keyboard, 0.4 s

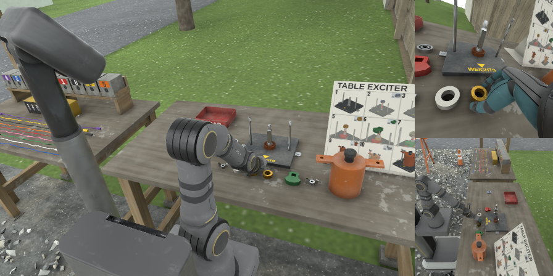R 81 699 824, -22 89 40, 87 0 49, 26, tips 13 13 105, 13 65 105, 6 37 55. Base. Camera 1532, -7 54 84, 99 13 0

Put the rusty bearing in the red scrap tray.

> d1 r16 w1 z12 thumb 0 -8 0 index 0 9 0 middle 0 0 4
